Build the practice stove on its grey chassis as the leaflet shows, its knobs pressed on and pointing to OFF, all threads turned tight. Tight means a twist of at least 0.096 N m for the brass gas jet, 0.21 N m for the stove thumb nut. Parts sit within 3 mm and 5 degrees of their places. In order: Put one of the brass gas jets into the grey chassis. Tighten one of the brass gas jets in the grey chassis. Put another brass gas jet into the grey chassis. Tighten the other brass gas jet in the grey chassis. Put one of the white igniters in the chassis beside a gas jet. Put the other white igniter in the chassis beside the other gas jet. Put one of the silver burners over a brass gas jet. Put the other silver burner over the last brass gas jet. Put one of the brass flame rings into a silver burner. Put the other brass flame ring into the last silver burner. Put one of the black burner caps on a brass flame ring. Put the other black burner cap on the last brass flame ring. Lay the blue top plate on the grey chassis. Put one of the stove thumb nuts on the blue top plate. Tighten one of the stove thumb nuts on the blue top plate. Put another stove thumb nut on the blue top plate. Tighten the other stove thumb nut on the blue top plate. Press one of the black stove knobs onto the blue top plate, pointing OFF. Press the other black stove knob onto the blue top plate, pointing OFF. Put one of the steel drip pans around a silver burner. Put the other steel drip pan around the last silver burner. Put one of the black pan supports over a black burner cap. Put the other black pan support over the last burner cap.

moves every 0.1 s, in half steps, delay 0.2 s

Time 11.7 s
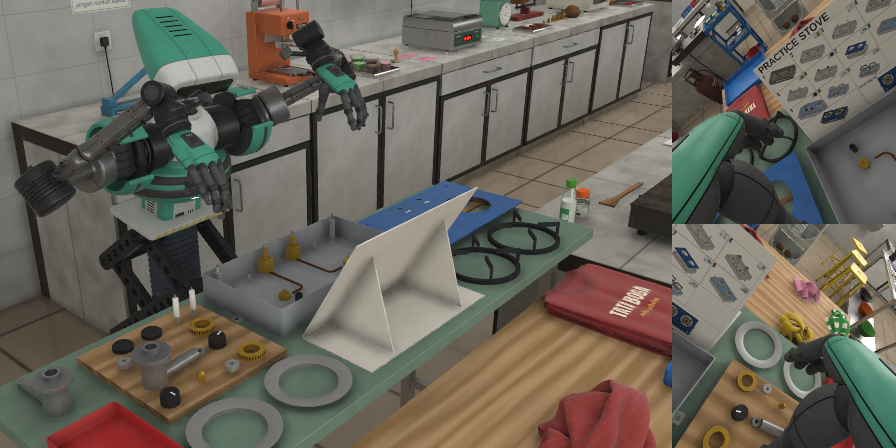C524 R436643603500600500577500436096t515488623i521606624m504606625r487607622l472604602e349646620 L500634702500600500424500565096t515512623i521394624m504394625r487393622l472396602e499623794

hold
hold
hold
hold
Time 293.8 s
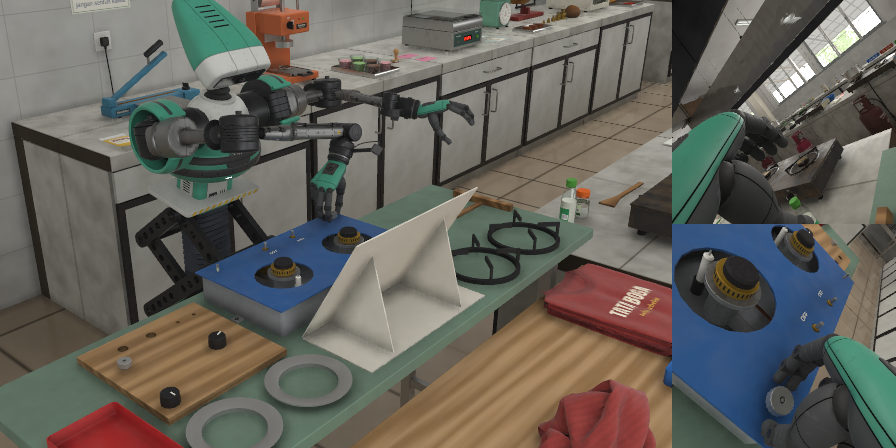C524 R497700717500600501456501410038t515521624i523573626m506573625r490541565l478539560e441638692 L590667793568571483431571517073t515497625i521409626m504409625r488409622l473409608e492657876

R499498498500392500500e441472445
R500498500502392499500
R498498501502394499500e424490438
R497500500500394500500
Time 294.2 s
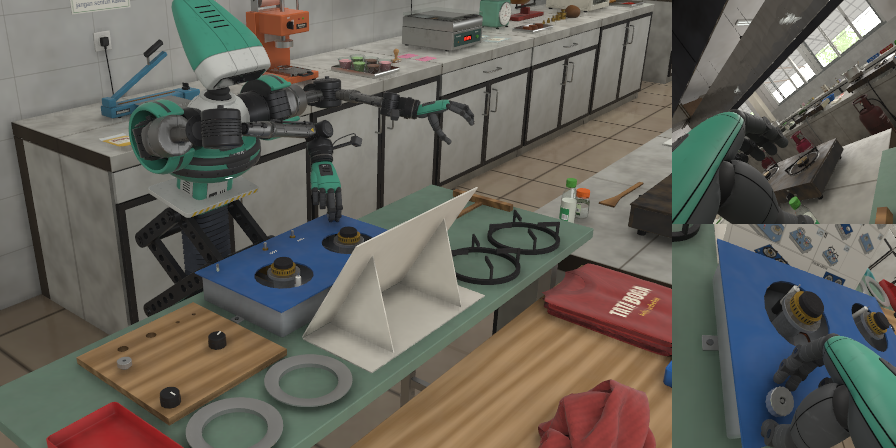C524 R497700716500600500531500405038t515521624i524573626m506573625r490540566l478539560e431631682 L590667793568571482431571517073t515497625i521409626m504409625r488409622l473409608e492658876

R499498498500394500500
R499500498502394499500e421518449
R500500497502398499500
R502500499502404499500
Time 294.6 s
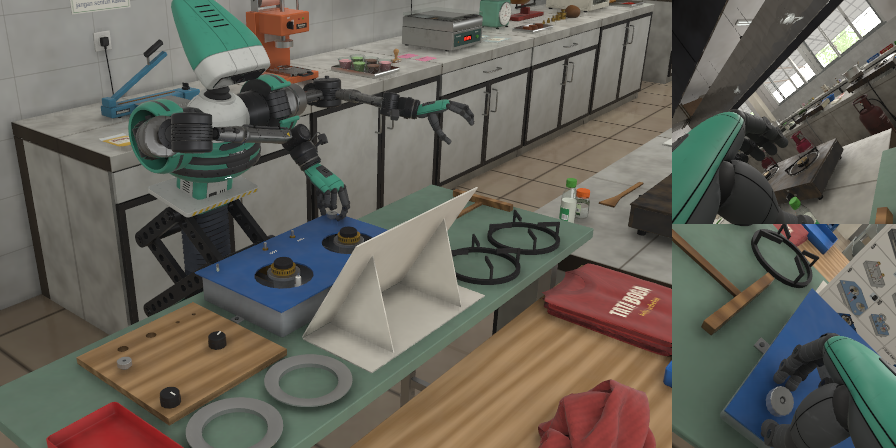C524 R497700717499600500584500446038t515521624i524573626m506573625r490540566l478539560e416632669 L590667793568571483431571517073t515497625i521409626m504409625r488409622l473409608e492657876

R502498499502410499500
R502498499502414499500
R503500497503416500500
R503500497503412500500e516584494
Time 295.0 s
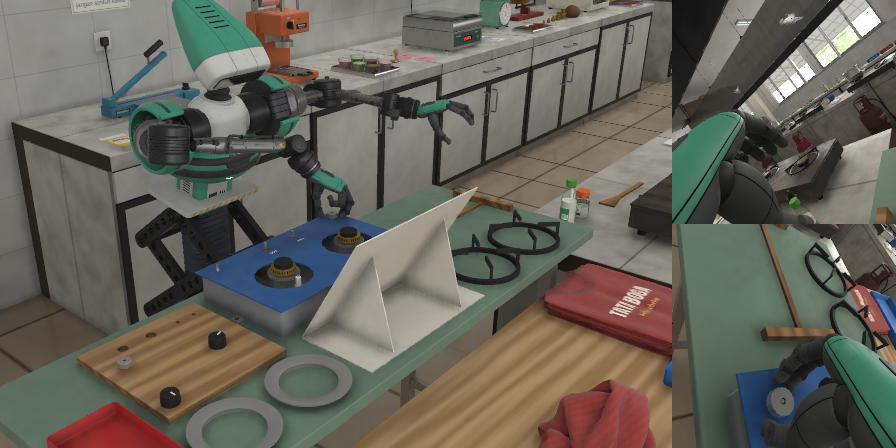C524 R497700717500600499597500523038t515521624i524573626m506573625r490540566l478539560e405636663 L590667793568571483431571517073t515497625i521409626m504409625r488409622l473409608e492658876

R502500499503406500500
R499502498502400499500
R500500500500394497500
R500500503499392498500
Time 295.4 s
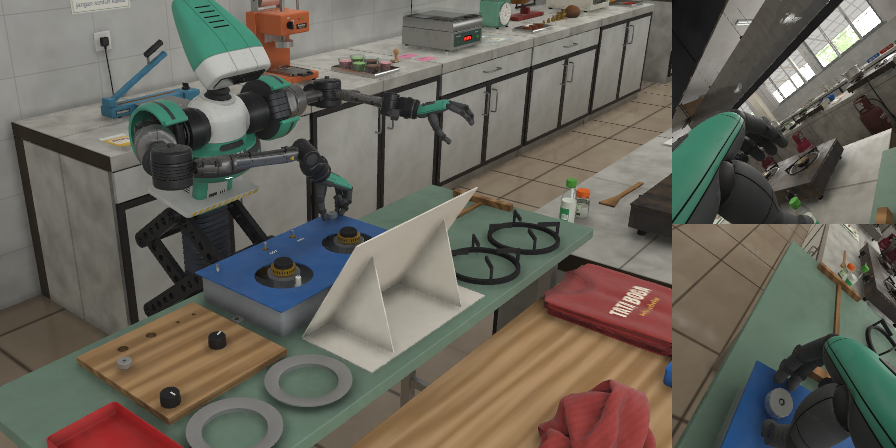C524 R497699717500600500571500571038t515521624i524573626m506573625r490540566l478539560e408650662 L590667793568571483431571517073t515497625i521409626m504409625r488409622l473409608e492658876

R501500502500392500500e586508556
R500500500500392500500e588488564
R500498500497392500500
R500498500497392500500
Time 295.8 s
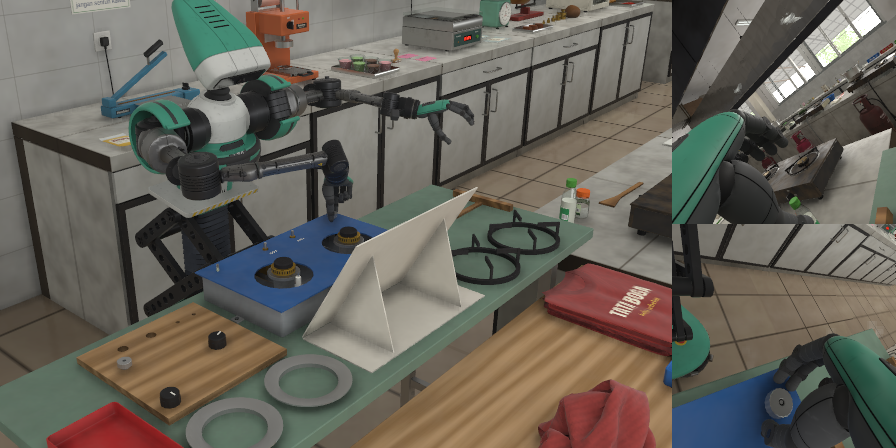C524 R497700717500600501493499600038t515521624i524573626m506573625r490540566l478539560e423656671 L590667793568571483431571517073t515497625i521409626m504409625r488409622l473409608e492658876

R500500500497392500500e567472577
R500500500496392498500e555452571
R500498500496392498500e541436567
R500498497496406498500e532438557
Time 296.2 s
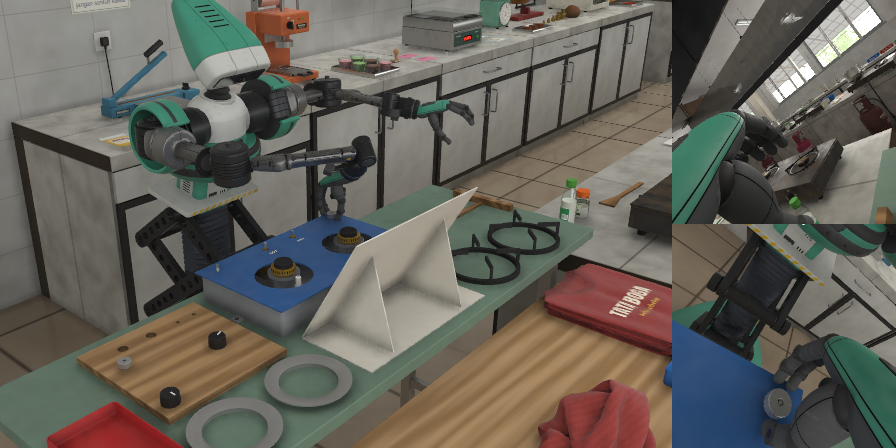C524 R497700717500600502425499566038t515521624i524573626m506573625r490540566l478539560e438653685 L590667793568571483431571517073t515497625i521409626m504409625r488409622l473409608e492657876

R502496496497428500500e512450539
R500498497497458500500
R499498498497482500500
R499500498
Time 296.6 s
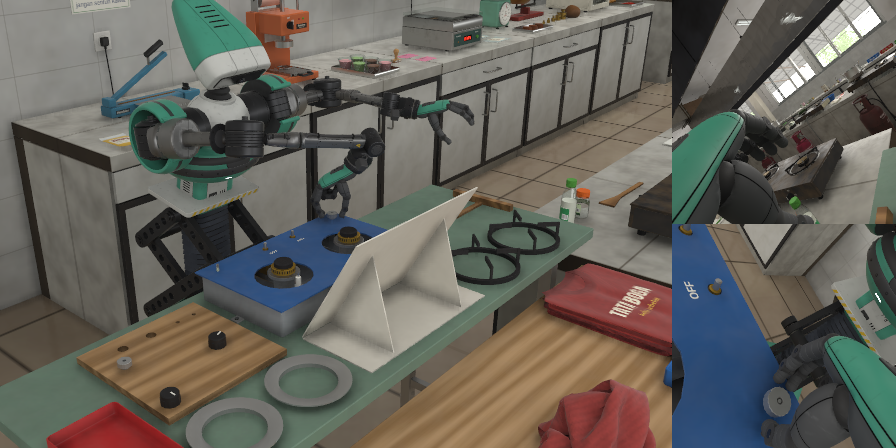C524 R497699717500600501400500506038t515521624i524573626m506573625r490540566l478539560e445642697 L590667793568571483431571517073t515497625i521409626m504409625r488409622l473409608e492657876

R500500500500500500500
R500500500t500501500i500498500m500499500
Rt500505500i500494500m500496500
hold
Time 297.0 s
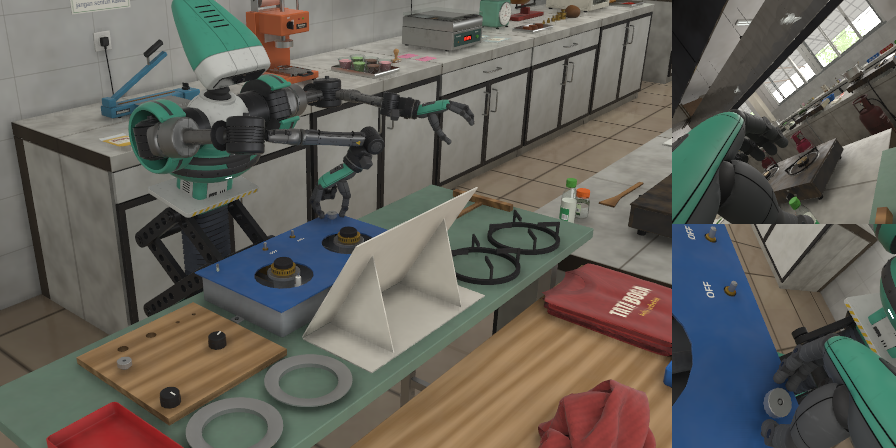C524 R497699717500600500400500498038t515521624i524573626m506573625r490540566l478539560e445641697 L590667793568571483431571517073t515497625i521409626m504409625r488409622l473409608e492657876

Rt500504500i500494500m500496500
Rt500504500i500494500m500496500
Ri500494500m500496500
Rt500499500i500499499m500496500
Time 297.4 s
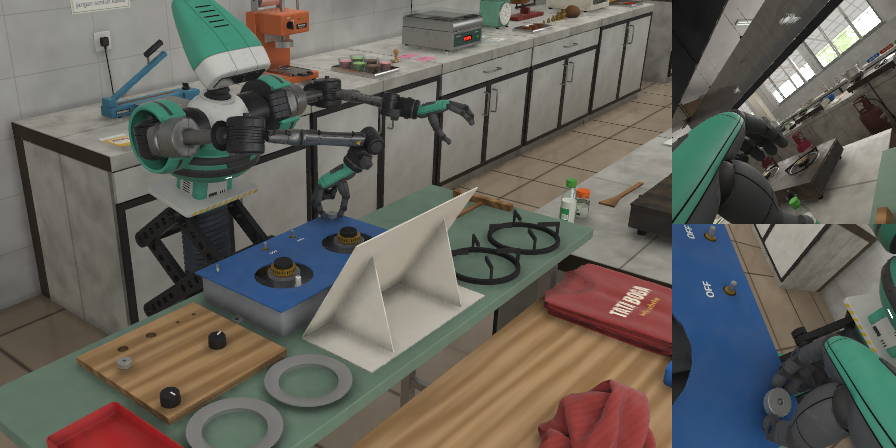C524 R497699717500600501400500498029t515525624i524568626m506570625r490540566l478539560e445641697 L590667793568571483431571517073t515497625i521409626m504409625r488409622l473409608e492657876

Ri500500499m500496500
Rm500496501
Rm500496500
Rt500504500i500499500m500500499
Rt500507498i499497499m500499498r500501498l501500498
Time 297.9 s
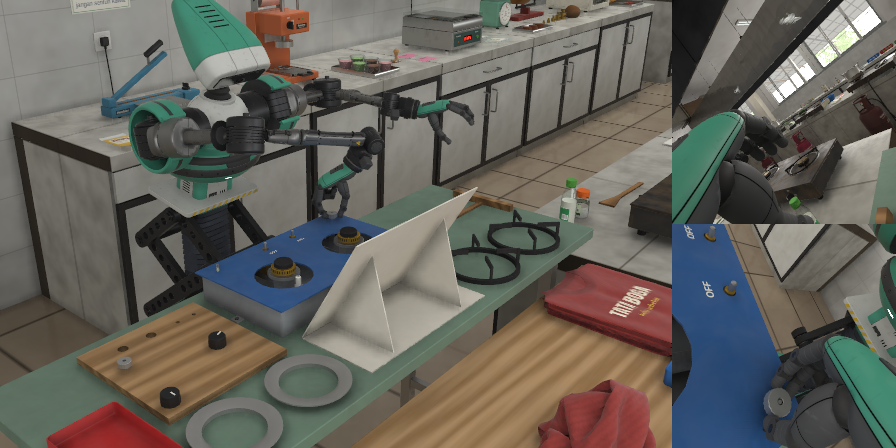C524 R497699717500600500400500498024t515525624i524565625m506563626r490540566l478539560e445641697 L590667793568571483431571517073t515497625i521409626m504409625r488409622l473409608e492657876

Rt500507499r500500497
Rt500507499i499496499m500496499r500500497l501500497
Rt501508499i500495499r500500497
Rt501509498i500494499m500495499r500500497l501500498
Rr500500497l500500498
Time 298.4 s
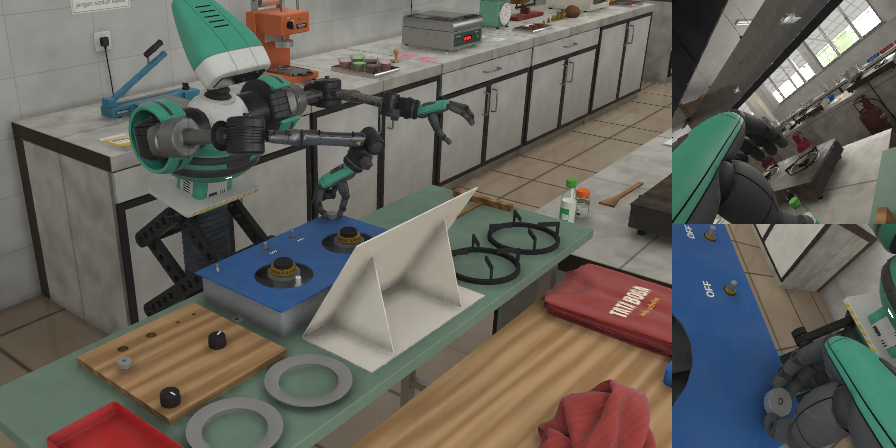C524 R497699717500600500400500498022t515527624i523565625m506563625r490540563l479539557e445641697 L590667793568571483431571517073t515497625i521409626m504409625r488409622l473409608e492657876

Rt501511497m500495498r500500497l500500498
R500500500500502500500i499494498l500500498
R500498500500520500500m500494498r500501498l500501498
R500498500500544500500r500501498l500501498e493518482
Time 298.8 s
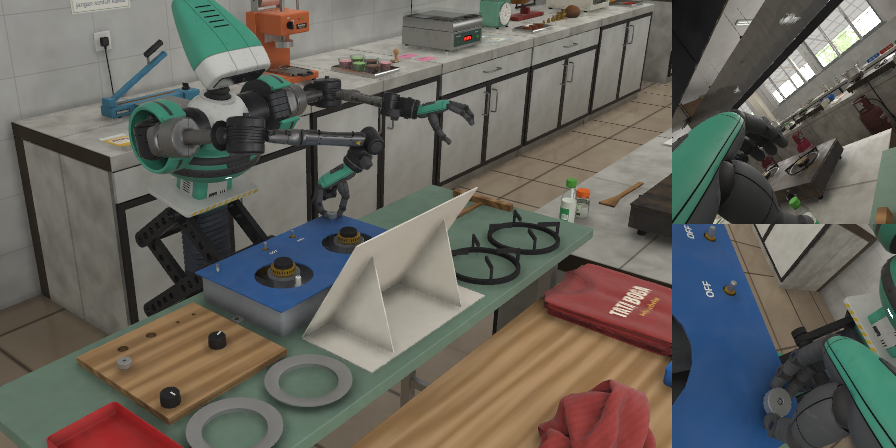C524 R497699717500600500400500498021t515528624i524564625m506563625r490540559l479539554e445641697 L590667793568571483431571517073t515497625i521409626m504409625r488409622l473409608e492657876

R500500500500572500500t501511497e487534466
R499500498500592500500t502512497i499493498r499501499l500501499
R499500498500604500500l500501499
R499500498500608500500t502514497r500501499
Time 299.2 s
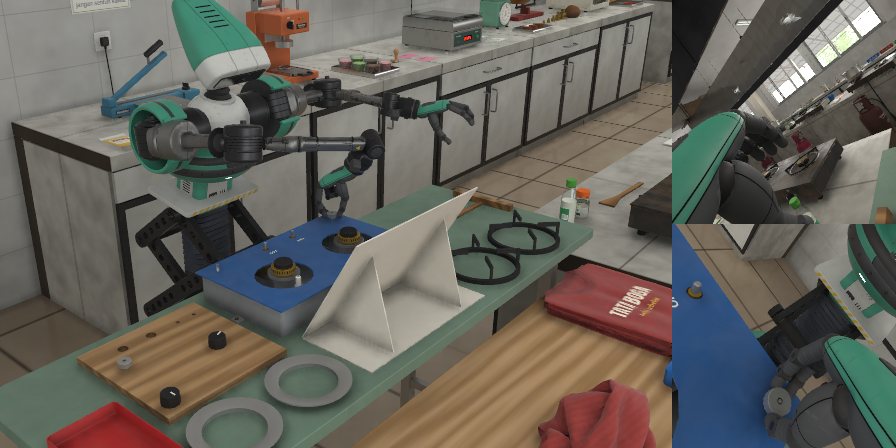C524 R497699717500600500407500536020t515528624i524564625m506563625r490541557l479540552e444644694 L590667793568571483431571517073t515497625i521409626m504409625r488409622l473409608e492657876

R499500498500608500500t503514496i498493498m500493497r500501499l500501499e433502423
R499500498502608499500r500501499
R499500498502608499500e417488429
R499500498502608499500
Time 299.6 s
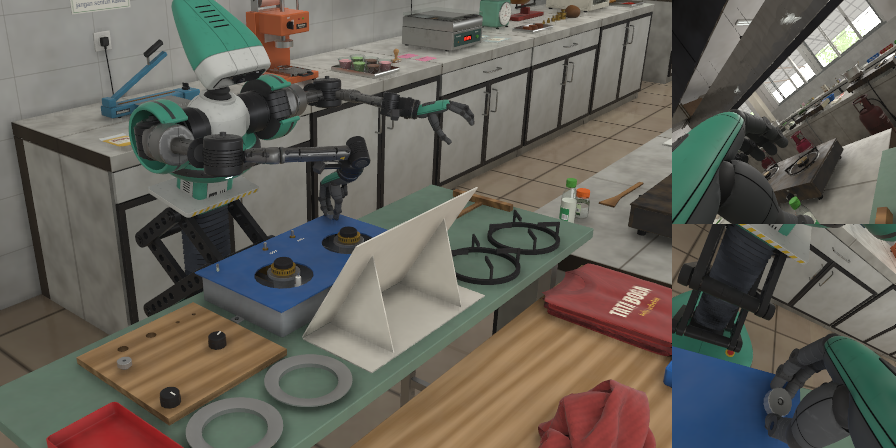C524 R497699717500600499458501591020t514528624i524564625m506562625r490542556l478542551e433647680 L590667793568571483431571517073t515497625i521409626m504409625r488409622l473409608e492657877

R499500498500608500500e413468450
R497500500500608500500
R497498500502602499500e434438480
R497498500502594499500
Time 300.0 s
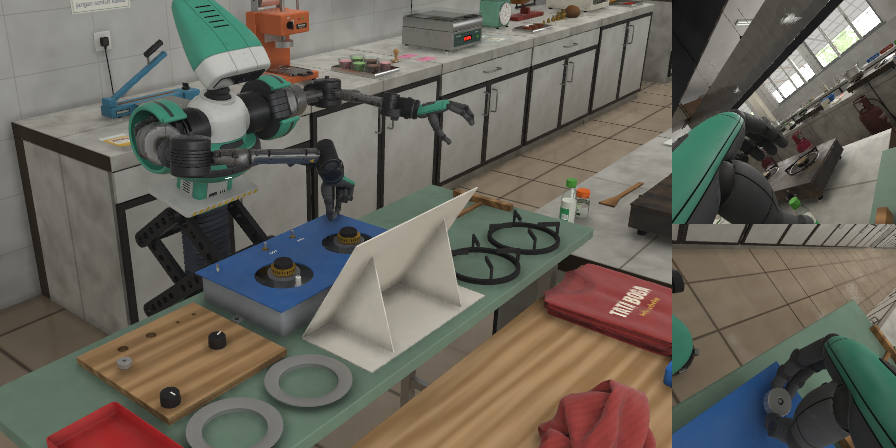C524 R498699716499600500534501594020t515528624i524564625m506562625r490543556l478542551e416643667 L590667793568571483431571517073t515497625i521409626m504409625r488409622l473409608e492657876

R497498500502586499500
R497498503499574498500e488398536
R497498503499566498500
R497498503498562501500
